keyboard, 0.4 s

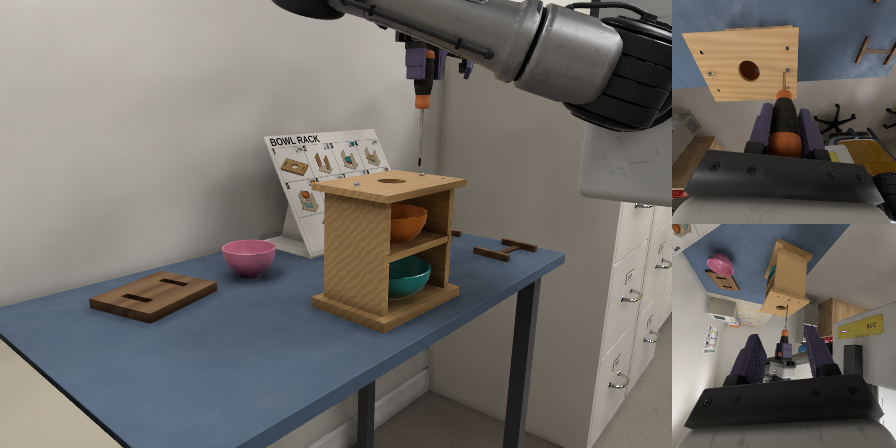R 264 -57 1253, -31 74 -60, 95 21 -23, 50. L 154 -34 980, 0 100 0, 83 0 56, 29. Base. Camera 368, 0 24 97, 100 -1 0

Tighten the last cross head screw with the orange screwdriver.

R> d18 r9 w21 L> a18 r5 s19 q42 x29
